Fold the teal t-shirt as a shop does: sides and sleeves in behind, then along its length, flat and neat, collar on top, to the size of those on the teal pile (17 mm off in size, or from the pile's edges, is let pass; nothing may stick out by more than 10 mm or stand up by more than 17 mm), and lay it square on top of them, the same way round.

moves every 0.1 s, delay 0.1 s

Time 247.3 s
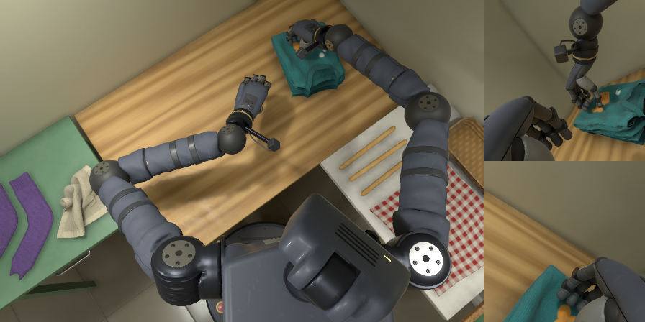C575 R544775418489599502450493586034t515522624i521571625m504571625r487570622l473572609e604706334 L515758369518587546468550419030t515475624i521431626m504430625r488430621l473428609e421736303

R508481496505503501500e514474496
R514482494506504501500e519475494
R518483492506504501500e521476492
R523485491506503501500
R527486489506503501500
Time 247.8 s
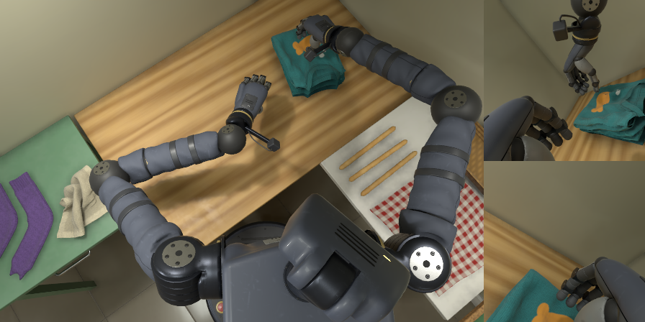C575 R550765416488598514456482588031t515524624i521570625m504569625r487570622l473572609e613693332 L515758369518587546468550419030t515475624i521431626m504430625r488430621l473428609e421736303

R532488487506504501500
R535489486506504501500
R539492485506504501500
R542494484506503501500
R540496485505503501500
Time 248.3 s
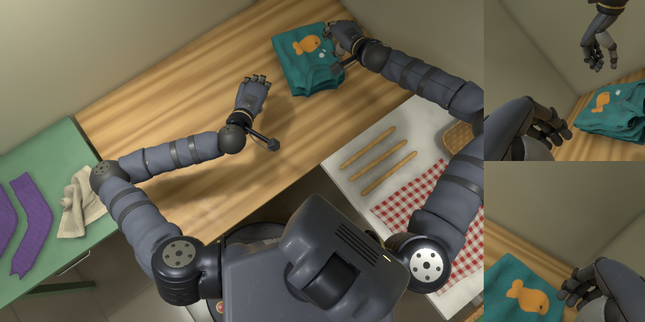C575 R571759408488596527463470588031t515524624i521570625m504569625r487570622l473572609e637692318 L516758369518587546468550419030t515475624i521431626m504430625r488430621l473428609e421736303

R534497487504503501500
R524499491503502500500
R515500494e510501490
R506500498501500500500e504496495
Re500498500
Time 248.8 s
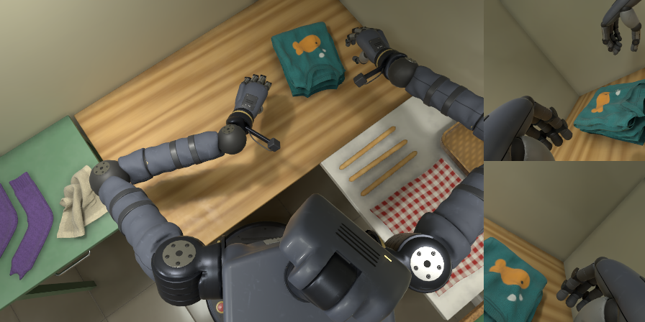C575 R583758404488594532466466587031t515524624i521570625m504569625r487570622l473572609e646695310 L516758369518587547468550419030t515475624i521431626m504430625r488430621l473428609e421736303

R500500500
hold
hold
Re503509497
Re504517497
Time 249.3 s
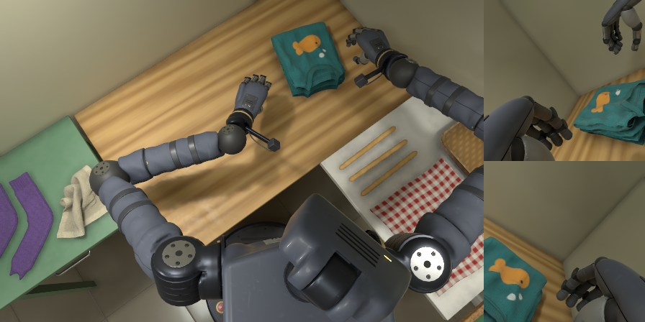C575 R583758404488594532466465587031t515524624i521570625m504569625r487570622l473572609e646694310 L516758369518587546468550419030t515475624i521431626m504430625r488430621l473428609e421736303

R500501500e504521495 Le499500500
Re502521497
Re503521495
Re502522495
Re502522494
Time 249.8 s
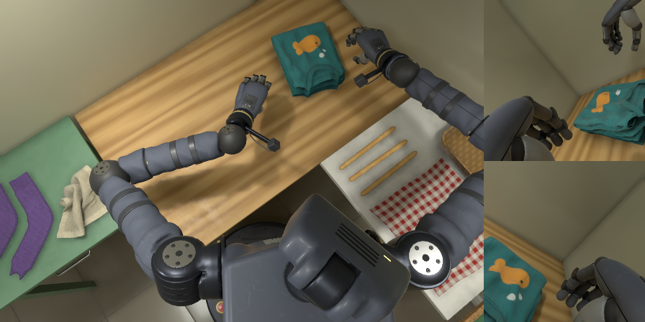C575 R583758404488594532466466587031t515524624i521570625m504569625r487570622l473572609e648704307 L516758369518587546468550419030t515475624i521431626m504430625r488430621l473428609e421736303

Re500523495
Re498522497
Re498522496
Re497522496
Re496524495
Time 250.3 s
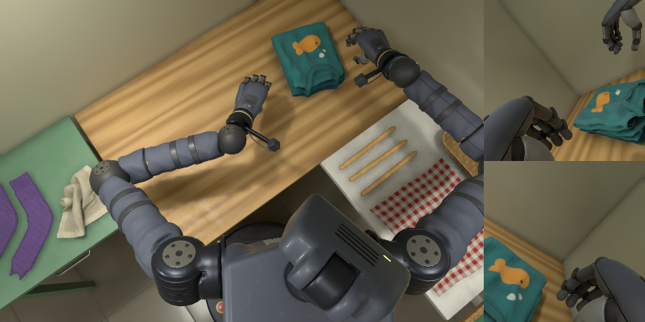C575 R583758404488594532466466587031t515524624i521570625m504569625r487570622l473572609e647719305 L516758369518587546468550419030t515475624i521431626m504430625r488430621l473428609e421736303

Re494524496
Re493525496
Rt500499500i500501500m500501500r500501500l500501500e491526496
R499500499t500491500i500509500m500510500r500510500l500509500
R499500499499498500500t500488500i500512500m500513500r500512500l500513500e497507499
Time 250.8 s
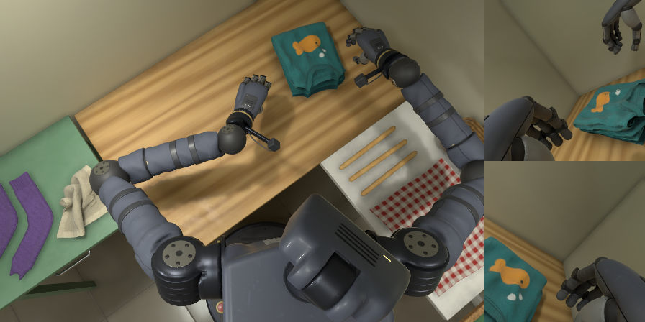C575 R583758404488594532466466587032t515523624i521570625m504570625r487571622l473573609e644729303 L516758369518587546468550419030t515475624i521431626m504430625r488430621l473428609e421736303

R496500498499495499500i500510500r500510500l500510500
R494500498499492498500
R492499497498489497500
R490500496497486497500
R488501495497484497500
